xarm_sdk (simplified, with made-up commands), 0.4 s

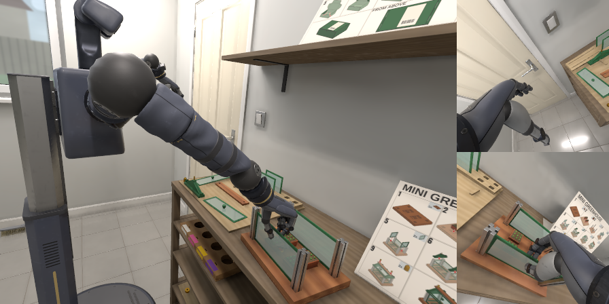R 388 -585 111, 7 -4 -100, 96 -26 8, 13, tips 15 33 124, 24 61 125, 7 61 125, -10 42 61, -22 40 54. L 456 259 388, 0 0 -100, -100 0 0, 96, tips 15 12 123, 21 -106 124, 4 -106 125, -13 -107 122, -28 -104 102. Base. Camera -79 -930 484, 60 75 -26, 79 -61 8
right.set_servo_cartesian([388.2, -585.4, 110.7, 175.2, 1.3, 74.8])
right.set_gripper_position(112)
right.move_thumb(15.3, 33.1, 124.1)
right.move_index(23.8, 60.7, 125.0)
right.move_middle(6.7, 60.8, 124.8)
right.move_ring(-9.7, 41.6, 60.7)
right.move_little(-21.8, 40.1, 54.4)
left.set_servo_cartesian([455.9, 259.4, 388.4, 180.0, 0.0, -90.0])
left.set_gripper_position(850)
left.move_thumb(15.1, 12.0, 123.1)
left.move_index(21.1, -105.7, 124.2)
left.move_middle(4.0, -106.2, 125.3)
left.move_ring(-12.5, -106.9, 121.5)
left.move_little(-28.1, -104.4, 102.2)
base.move(0.0, 0.0, 0.0)

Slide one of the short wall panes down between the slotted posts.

right.set_servo_cartesian([391.6, -582.4, 139.4, 175.2, 1.3, 74.8])
right.set_gripper_position(117)
right.move_thumb(15.3, 32.8, 124.1)
right.move_index(23.5, 61.1, 125.1)
right.move_middle(6.8, 60.2, 124.7)
right.move_ring(-9.7, 40.4, 66.1)
right.move_little(-21.4, 38.7, 59.3)
left.set_servo_cartesian([456.1, 259.2, 388.3, 180.0, 0.0, -90.0])
